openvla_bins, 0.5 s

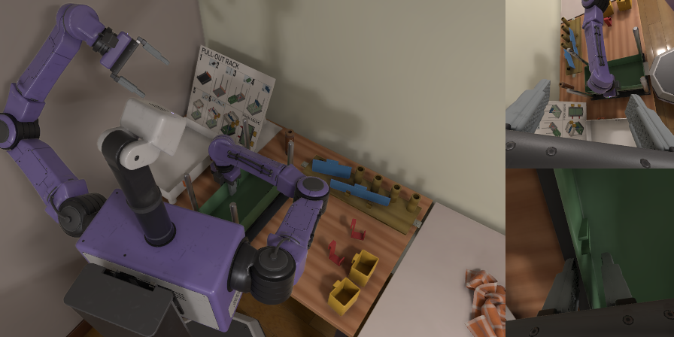R -86 70 1419, 5 64 77, 79 45 -43, 30. L -259 -236 1034, 73 53 44, -62 78 10, 94. Base. Camera 1186, -5 -63 -77

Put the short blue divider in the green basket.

146 78 82 130 141 144 82 128 128 128 128 128 128 255 128 128 128
